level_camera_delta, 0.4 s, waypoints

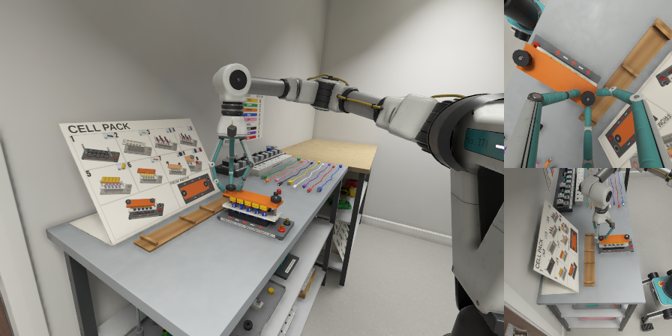R -51 231 624, 0 100 0, -90 0 43, 36, tips 0 -24 199, 22 12 199, -21 12 200. Base. Camera 325, 1 27 96, 100 -5 0

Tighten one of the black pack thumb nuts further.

R500500500500511500475t500508500i493496500m509495500 B500500500
